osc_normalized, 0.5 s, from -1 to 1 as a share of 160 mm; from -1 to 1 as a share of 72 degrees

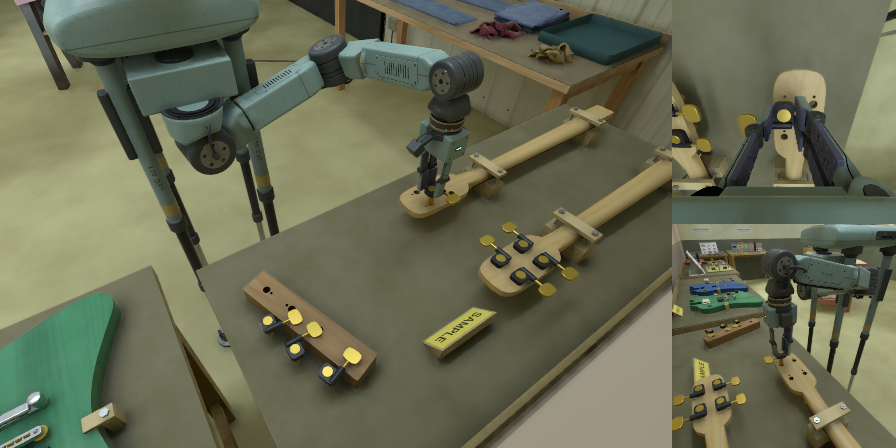R 543 414 132, 1 2 -100, -100 -10 -1, 26. Base. Camera 1001 -51 665, -62 30 -73, 45 89 -1

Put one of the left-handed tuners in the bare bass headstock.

[0.009, 0.002, 0.138, 0.014, -0.015, 0.000, 0.31, 0.002, 0.001, 0.000]
